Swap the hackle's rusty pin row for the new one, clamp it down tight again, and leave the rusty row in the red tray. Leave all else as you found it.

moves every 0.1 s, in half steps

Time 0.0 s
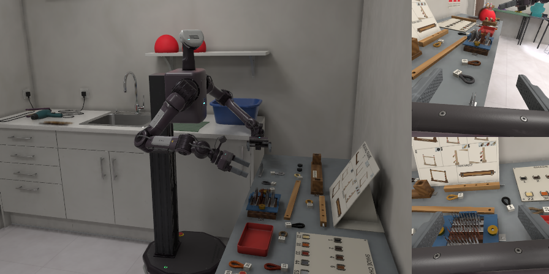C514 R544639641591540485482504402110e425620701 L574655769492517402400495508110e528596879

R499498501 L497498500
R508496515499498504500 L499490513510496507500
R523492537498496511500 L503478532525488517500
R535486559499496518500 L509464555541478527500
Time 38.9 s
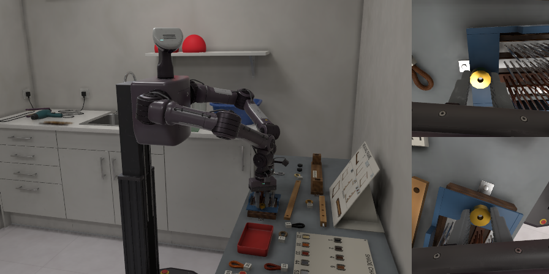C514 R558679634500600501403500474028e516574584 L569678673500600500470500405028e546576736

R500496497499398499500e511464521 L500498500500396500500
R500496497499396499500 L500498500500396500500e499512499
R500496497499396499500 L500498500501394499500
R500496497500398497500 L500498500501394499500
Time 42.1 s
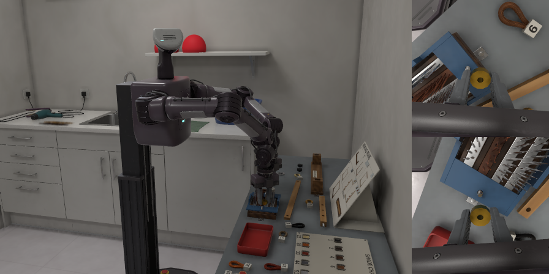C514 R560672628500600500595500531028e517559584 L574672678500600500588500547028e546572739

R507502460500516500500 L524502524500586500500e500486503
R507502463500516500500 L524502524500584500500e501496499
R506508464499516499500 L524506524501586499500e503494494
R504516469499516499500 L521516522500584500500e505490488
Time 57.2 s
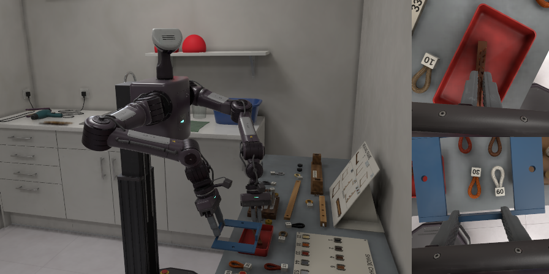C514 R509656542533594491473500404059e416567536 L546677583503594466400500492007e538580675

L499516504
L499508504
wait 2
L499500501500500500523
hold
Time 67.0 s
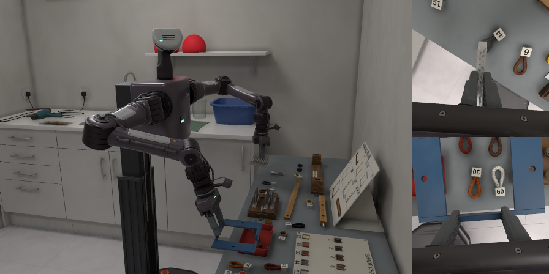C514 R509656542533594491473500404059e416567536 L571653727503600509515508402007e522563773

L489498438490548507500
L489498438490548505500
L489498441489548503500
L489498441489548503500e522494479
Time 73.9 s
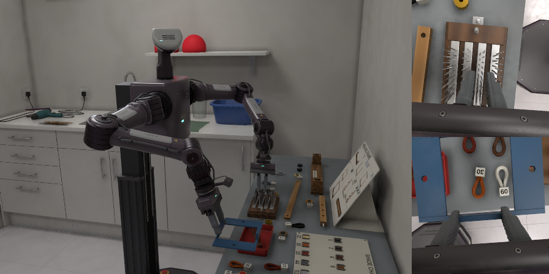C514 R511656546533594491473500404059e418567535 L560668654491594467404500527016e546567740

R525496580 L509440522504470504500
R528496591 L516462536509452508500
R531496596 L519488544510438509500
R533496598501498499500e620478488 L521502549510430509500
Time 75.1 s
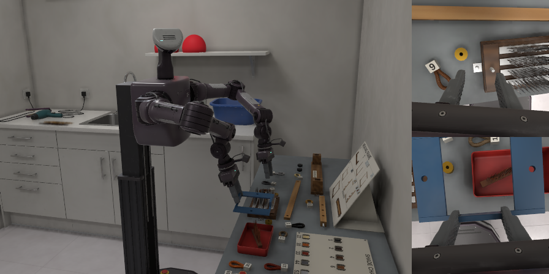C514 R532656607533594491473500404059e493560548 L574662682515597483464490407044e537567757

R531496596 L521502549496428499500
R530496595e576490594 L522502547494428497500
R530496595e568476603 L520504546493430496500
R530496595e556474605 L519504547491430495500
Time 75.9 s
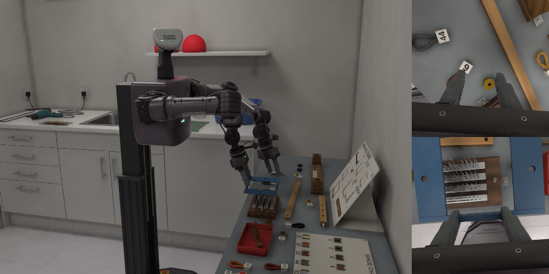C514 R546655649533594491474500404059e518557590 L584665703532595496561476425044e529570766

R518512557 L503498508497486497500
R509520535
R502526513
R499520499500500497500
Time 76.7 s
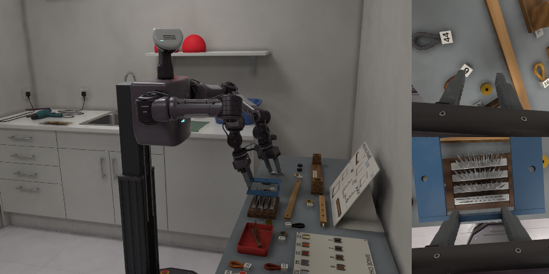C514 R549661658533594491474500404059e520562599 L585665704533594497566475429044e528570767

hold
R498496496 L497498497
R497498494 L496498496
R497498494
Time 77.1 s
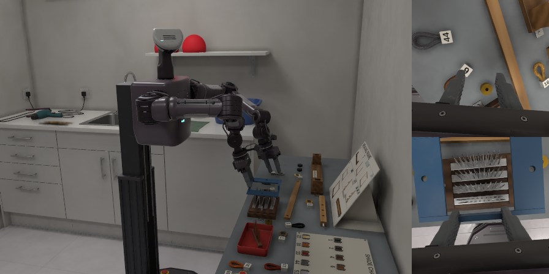C514 R549661658533594491474500404059e520562599 L585665704533594497566475429044e528570767

hold
hold
R497500500
R497514500
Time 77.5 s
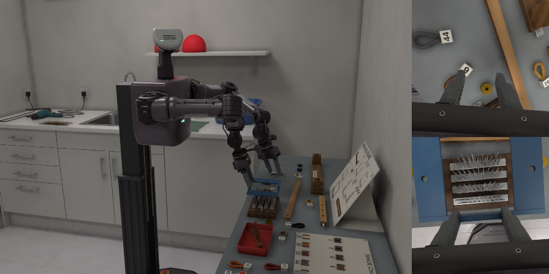C514 R549662658533594491474500404059e520562599 L585665704533594497566475429044e528570767

R496530502
R497540500
R499542499
R497534497
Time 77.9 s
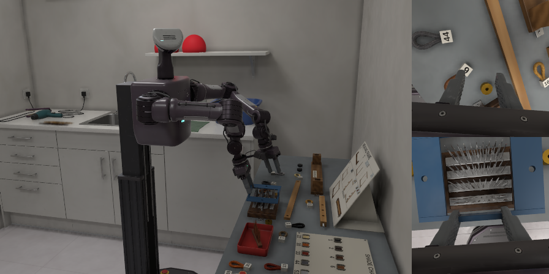C514 R549670658533594491474500404059e520568601 L585665704533594497566475429044e528570767

R496524499
hold
R497500500
hold
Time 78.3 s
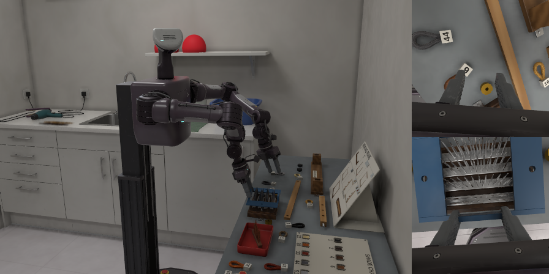C514 R549674658533594491474500404059e520570601 L585665704533594497566475429044e528570767

hold
hold
R497500497500502497500
hold
R499504499
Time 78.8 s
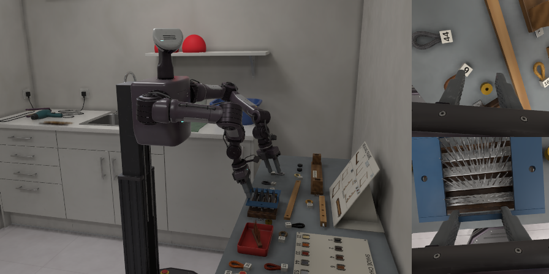C514 R549674658534594491473500404059e520570601 L585665704533594497566475429044e528570767

R499506499500500500500
R499506499
R499506499
R497506497
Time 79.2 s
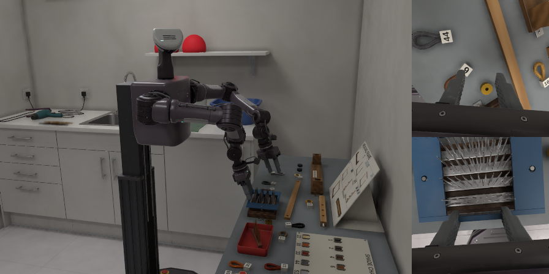C514 R549677658533594491473500404059e520571602 L585665704533594497566475429044e528570767

R497506497
R499506499
R499508499
R499506499
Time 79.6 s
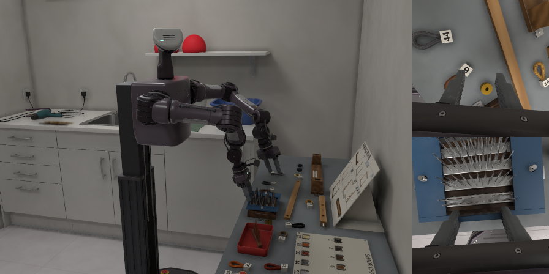C514 R549679658533594491473500404059e519573602 L585665704533594497566475429044e528570767

R497506500
R497506500
R499506499
hold
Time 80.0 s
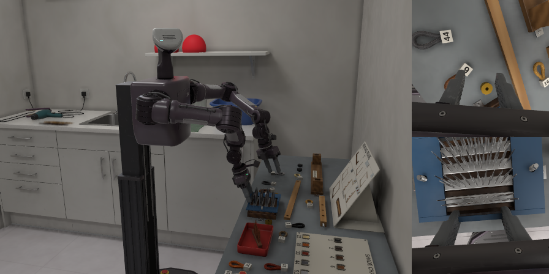C514 R549680658534593490473500404059e519573603 L584664704533594497565475429044e528570767

R499498499500500500500
hold
hold
R497498497
hold
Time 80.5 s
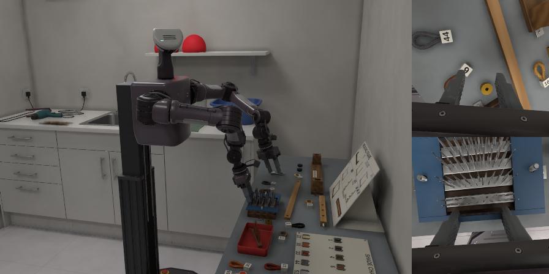C514 R549680658534594491473500404059e519573603 L585665704533594497566475429044e528570767

hold
R497498497500500500517
hold
hold
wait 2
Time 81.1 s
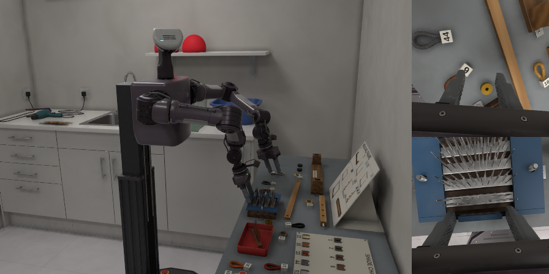C514 R549680658534594491473500404076e519573602 L585665704533594497566475429044e528570767

hold
R496486502
R490460502
R486438498499496501468
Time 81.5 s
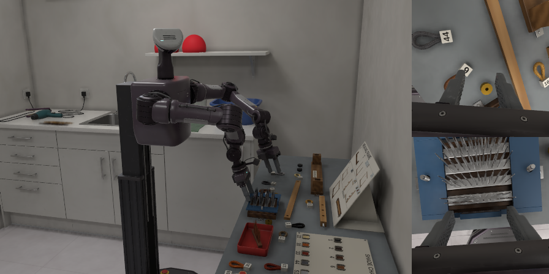C514 R548676658534594491473500404076e519571602 L585665704533594497566475429044e528570767

R487430491496484504500
R496442475491466510500
R512468449484438518500
R523490434481420521500
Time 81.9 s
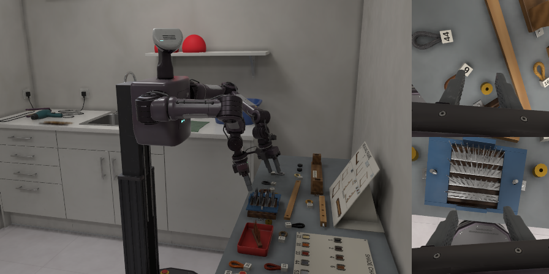C514 R548664652529596492501492400059e519561594 L585665704533594497566475429044e528570767

R527498427483412522500
R525500428485410522500e489458465
R527500429487410520500
R525498431490410520500 L495504493500500503500
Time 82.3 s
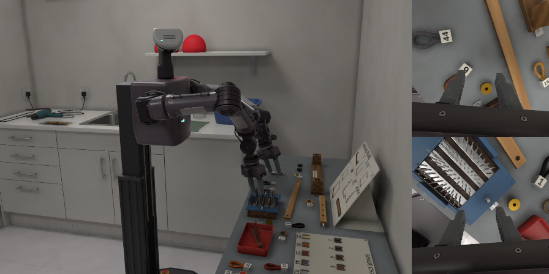C514 R554664636516599496564486425044e516552585 L585664704533594497565475429044e528570767

R525498428492408520500 L495518476502500513500
R527502427497408519500 L494530459502500521500
R527508427499408516500e495502485 L492538447503500527500
R521524441501422514500e499538477 L491538445503500530500
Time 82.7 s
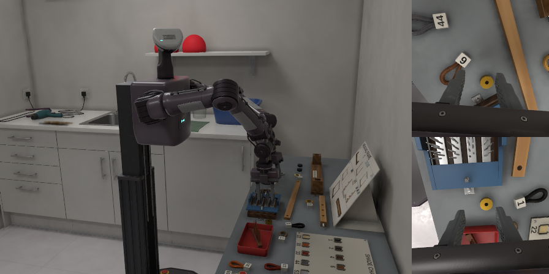C514 R561665621504600499599496485044e514548581 L584671696519598498568485429044e536573756

R510550463500452508500e507568490 L491534451503500527500
R501562484500478503500e507570498 L491528462502500521500
R497554497e506562500 L490522472502500515500
R497534500e501546501 L493512480500500508500
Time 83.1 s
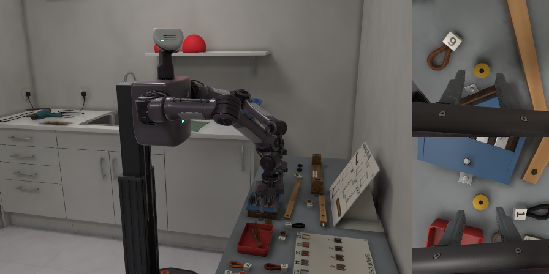C514 R563677616500600500600500508044e515561579 L582678687502600500570499428044e543577743

R497514500
L498498496500500500500
R496500499
hold
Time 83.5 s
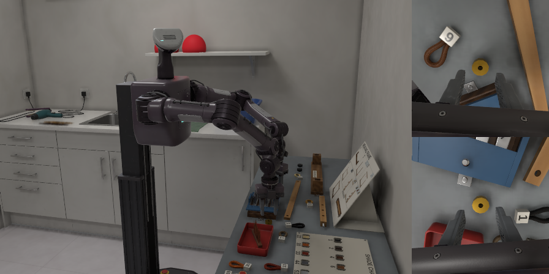C514 R562679616500600500600500508044e515564579 L582679686500600500570500428044e544578741

hold
hold
L499498501
hold
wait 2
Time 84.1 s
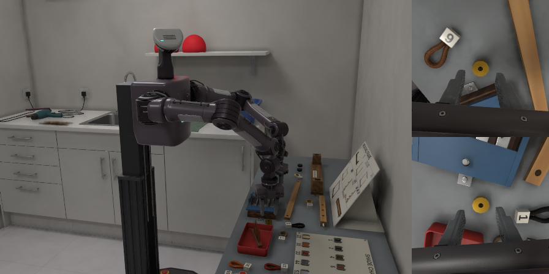C514 R562679616500600500600500508044e515564579 L582679686500600500570500428044e544578741

R497512500 L497514500
R499526501 L499528499
R499532501 L499534499
R497532500 L499530499499498501500
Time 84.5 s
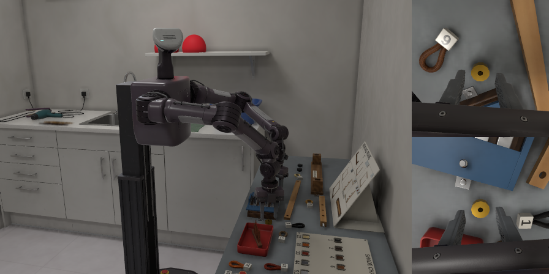C514 R563684616500600500600500508044e516567580 L583684686500600500570500428044e544580740

R497528497 L496528499
R497524497e502528510 L496522499500500500500
R499512499e499520504 L496512499
Re500512503
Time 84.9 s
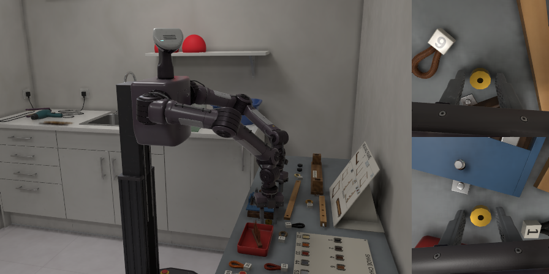C514 R562689616500600500600500508044e516572581 L582689686499600500570500429044e544583738

R499498499
R497498500500500500460 L499498499501500499460
R497498500500500500460 L499498499501500499460
R497498500500500500460 L497498500500500500460
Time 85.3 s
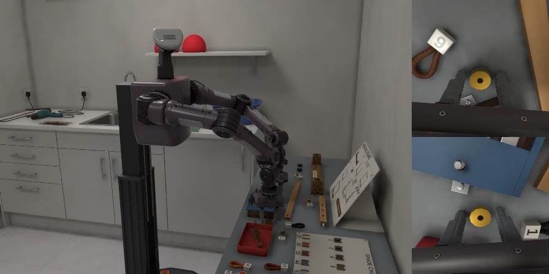C514 R563689616500600500600500508044e516572581 L582689686500600500570500429040e544583738

L497498500500500500460
hold
R497498497500500500465
hold
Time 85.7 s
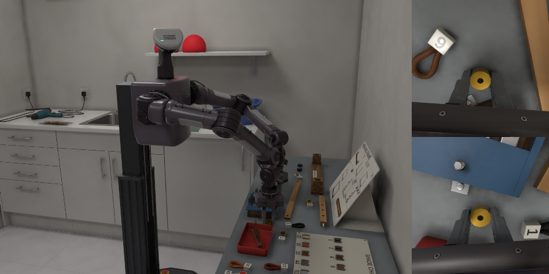C514 R563689616500600500600500508028e516572581 L582689686500600500570500429028e544583738

hold
hold
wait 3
R497470500500498500500 L499470499500484500500
R497442500500494500500 L499442499500466500500
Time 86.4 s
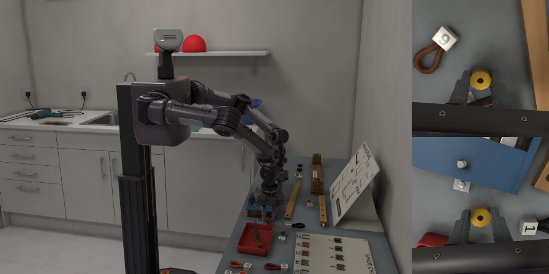C514 R563685616500600500600500509028e516570581 L583685686500600500576500435028e544582739

R497430503501492499500 L494430497500450500500
R493436507500490500500 L490434493500436500500
R492454514500490500500 L487452488500424500500e501492501
R491476522500488500500 L481474482500414500500e503502494
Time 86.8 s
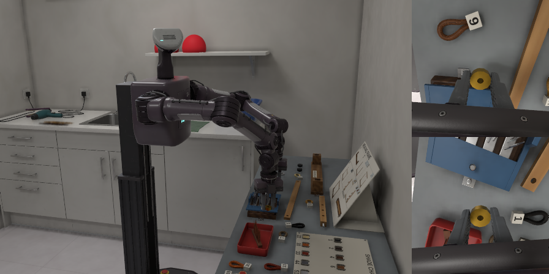C514 R562674618500600500599500515028e515561578 L581674685500600500596500474028e543579743

R493488526500486500500 L478488480500410500500e502508491
R493494529500486500500 L478496480500408500500e506504484
R490496529500486500500 L476498478500408500500e506500484
R490498529500486500500 L476496478500408500500e508496483
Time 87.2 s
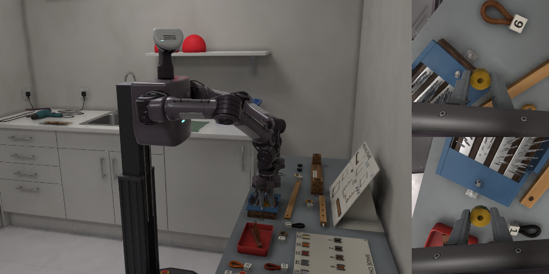C514 R560672625500600500596500527028e516560581 L576673680500600500587500550028e543579742

R490498529500486500500 L474496479500410500500e506500484
R490498529500486500500 L476496478500410500500e506500484
R488498527501486499500 L476498478500408500500e505502486
R490500526501488499500 L479500478500412500500e506498484
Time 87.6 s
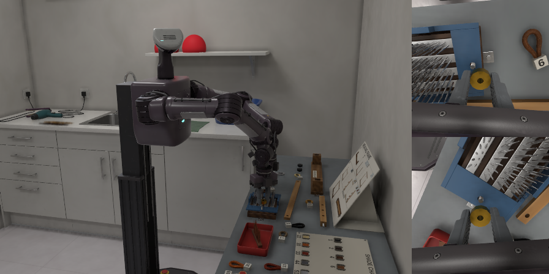C514 R558672632500600500593500538028e517559585 L571673675500600500535500594028e544579739

R494510519500490500500 L482510484500434500500e506498484
R495518512 L490518491500458500500
R496512504500498500500 L493514496500480500500
hold
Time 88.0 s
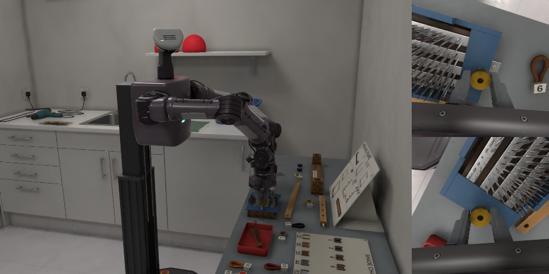C514 R558675634500600500591500541028e518561588 L569676673500600500508500600028e545580737

hold
R496498499
hold
hold
R499500499 L499498499
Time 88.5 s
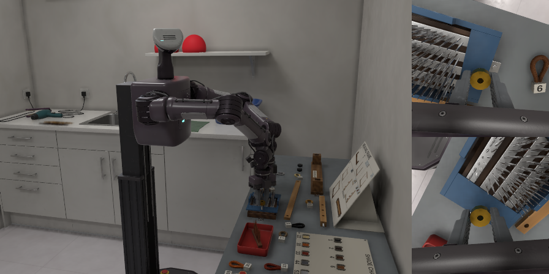C514 R558675634500600500591500541028e518561588 L569676673500600500509500600028e545580738

L497500497500498500500
R499502499 L497502497
R499506499 L497504500
R499508499 L497506500
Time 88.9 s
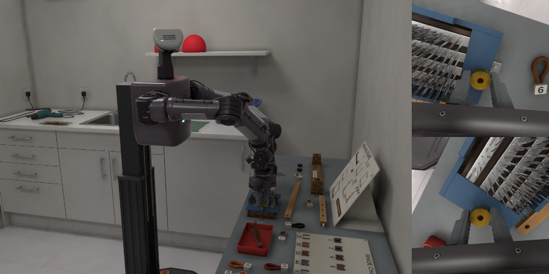C514 R558677634500600500591500541028e518562589 L569677673500600500508500600028e545580737

R499506499 L497508500
R497506500 L499506499
R497508500 L499506499
R497508500 L497506497
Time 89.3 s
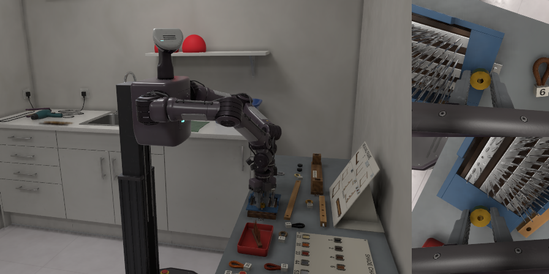C514 R558679634500600500591500541028e518563589 L569679673500600500508500600028e545581737

R499506499 L496506499
R499506499 L499504499499500499500
R499498499 L499498499500500500500
hold
